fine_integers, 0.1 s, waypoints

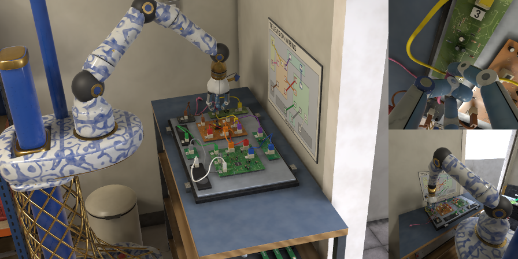R 545 149 61, -4 14 -99, -16 -98 -13, 11, tips 0 17 118, 8 -5 145, -13 2 149. Base. Camera 107 -1742 1053, 15 86 -49, 98 -21 -6
54472,14883,6103,-29939,2322,798,1070,0,1739,11751,841,-468,14485,-1289,205,14893,0,0,0

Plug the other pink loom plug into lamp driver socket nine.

54397,14973,5082,-29992,1953,1116,0,0,1797,11395,-92,-3,14325,186,21,14289,4,-2,0
